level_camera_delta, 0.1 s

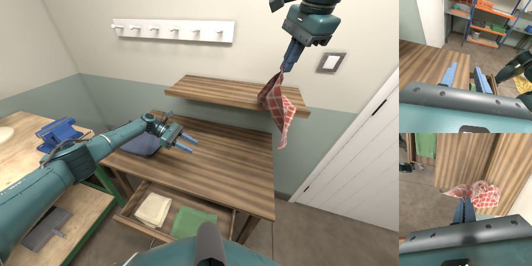R 239 121 428, -1 97 22, -15 -22 96, 2. L -30 434 432, 88 34 -32, -34 0 -94, 40. Base. Head 3 40. Camera 1439, 0 64 77, 100 0 0

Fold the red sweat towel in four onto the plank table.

R494503490498509505498 L500500500 B500500500
